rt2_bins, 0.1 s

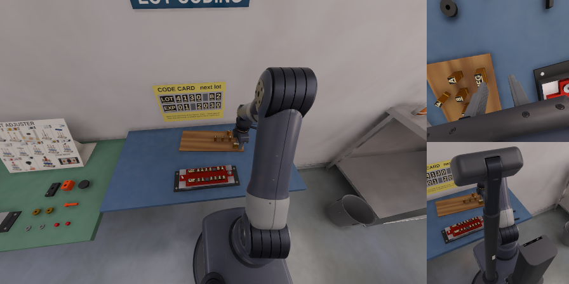R 498 -53 88, -1 0 -100, -100 0 1, 38. Base. Head -6 50. Camera 17 145 713, 63 -7 -77, -11 -99 0

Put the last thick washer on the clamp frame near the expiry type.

0 146 118 127 128 128 128 167 128 128 128 128 128
